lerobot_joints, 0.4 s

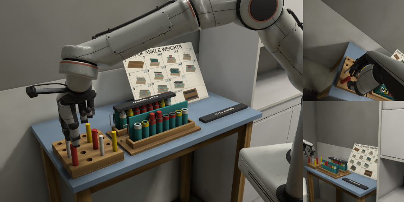R joints -85 37 75 -61 72 68, 243 691 931, 1 -1 -100, 97 25 0, 23, tips 21 44 176, 34 89 178, 9 88 178, -14 57 94, -30 55 85. Torso joints 463. Base. Camera -548 593 1357, 91 -16 -38, -18 -98 -1
{"j1.pos": -84.8, "j2.pos": 37.2, "j3.pos": 75.0, "j4.pos": -60.9, "j5.pos": 72.1, "j6.pos": 68.5, "grip.pos": 17, "thumb_x.pos": 21.3, "thumb_y.pos": 44.4, "thumb_z.pos": 176.4, "index_x.pos": 33.9, "index_y.pos": 89.0, "index_z.pos": 177.5, "middle_x.pos": 9.3, "middle_y.pos": 88.5, "middle_z.pos": 177.7, "ring_x.pos": -13.9, "ring_y.pos": 57.4, "ring_z.pos": 93.5, "little_x.pos": -30.0, "little_y.pos": 55.3, "little_z.pos": 84.8, "t1.pos": 462.9, "forward.pos": 0.0, "left.pos": 0.0, "turn_left.pos": 0.0}

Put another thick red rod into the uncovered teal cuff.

{"j1.pos": -84.9, "j2.pos": 38.5, "j3.pos": 75.5, "j4.pos": -60.7, "j5.pos": 69.8, "j6.pos": 71.0, "grip.pos": 17, "thumb_x.pos": 21.5, "thumb_y.pos": 44.8, "thumb_z.pos": 176.4, "index_x.pos": 33.9, "index_y.pos": 89.1, "index_z.pos": 177.5, "middle_x.pos": 9.3, "middle_y.pos": 88.4, "middle_z.pos": 177.7, "ring_x.pos": -14.0, "ring_y.pos": 57.4, "ring_z.pos": 93.6, "little_x.pos": -30.4, "little_y.pos": 55.3, "little_z.pos": 84.9, "t1.pos": 463.0, "forward.pos": -0.1, "left.pos": -0.1, "turn_left.pos": 0.0}
